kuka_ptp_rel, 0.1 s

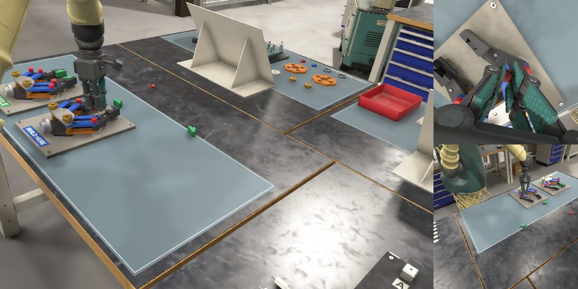R joints 143 2 19 105 -20 -42 113, 716 -78 98, 0 -1 -100, -99 -11 1, 11. Torso joints 560. Base. Camera -188 -677 648, 82 19 -54, 28 -95 9

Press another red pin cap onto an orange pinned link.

PTP_REL {A1 -0.22, A2 -0.16, A3 -0.01, A4 -0.10, A5 0.05, A6 0.14, A7 0.03}
GRIP(0.1)
